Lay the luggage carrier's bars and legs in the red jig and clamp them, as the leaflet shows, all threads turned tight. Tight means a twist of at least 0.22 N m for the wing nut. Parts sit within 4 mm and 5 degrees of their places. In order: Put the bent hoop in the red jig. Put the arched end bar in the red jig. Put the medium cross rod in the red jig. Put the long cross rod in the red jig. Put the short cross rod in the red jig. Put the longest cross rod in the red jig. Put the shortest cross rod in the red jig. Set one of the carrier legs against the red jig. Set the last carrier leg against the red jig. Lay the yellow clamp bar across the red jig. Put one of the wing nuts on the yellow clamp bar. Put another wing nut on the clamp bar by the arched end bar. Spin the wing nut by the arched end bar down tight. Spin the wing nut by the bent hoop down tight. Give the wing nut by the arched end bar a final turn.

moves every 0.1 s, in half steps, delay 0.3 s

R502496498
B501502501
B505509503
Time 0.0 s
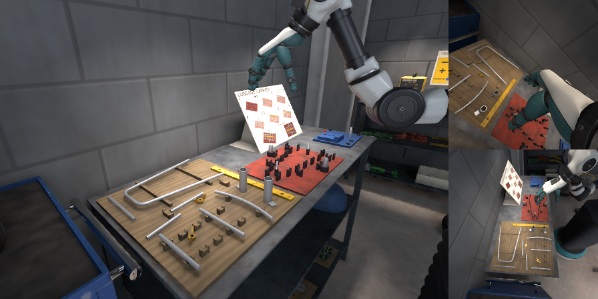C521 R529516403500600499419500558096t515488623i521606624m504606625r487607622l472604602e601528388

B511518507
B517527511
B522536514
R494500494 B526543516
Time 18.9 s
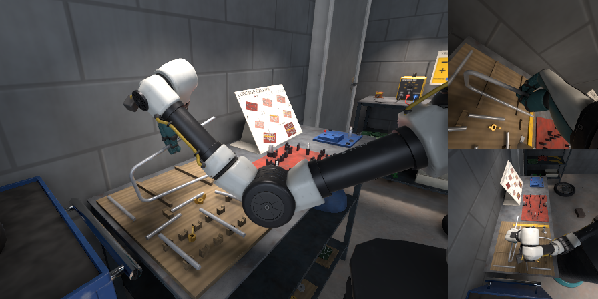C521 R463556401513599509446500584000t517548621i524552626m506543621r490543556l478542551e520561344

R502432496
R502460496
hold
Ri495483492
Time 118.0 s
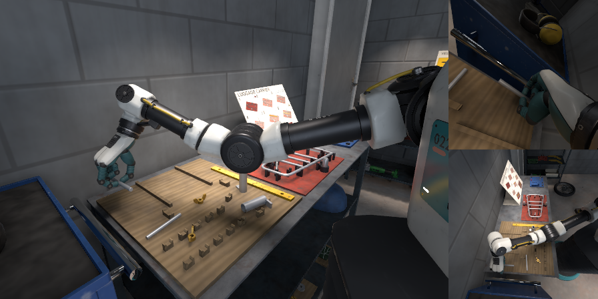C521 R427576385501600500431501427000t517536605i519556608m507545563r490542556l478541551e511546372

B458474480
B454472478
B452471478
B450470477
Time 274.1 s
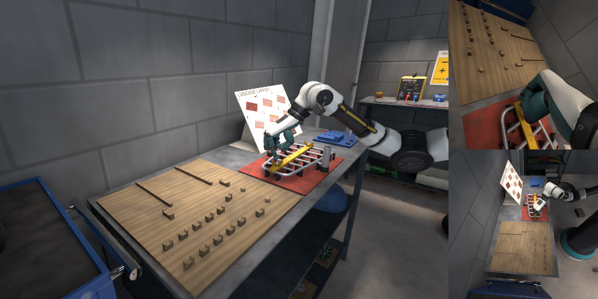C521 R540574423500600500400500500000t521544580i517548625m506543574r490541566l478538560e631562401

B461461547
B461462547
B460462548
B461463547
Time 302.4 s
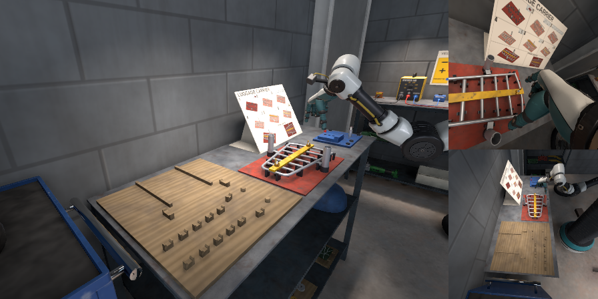C521 R584557462500600500480500598072t515488623i515606624m507543574r490541566l479539560e645559411

hold
hold
hold
hold
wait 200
done
